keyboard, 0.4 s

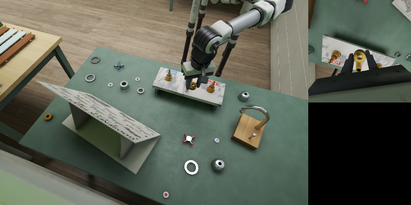R 161 565 449, -1 100 0, -98 -1 -22, 35. Base. Camera 719, 0 84 54, 100 0 0

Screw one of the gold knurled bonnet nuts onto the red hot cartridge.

> d65 r19 w20 q16 x10
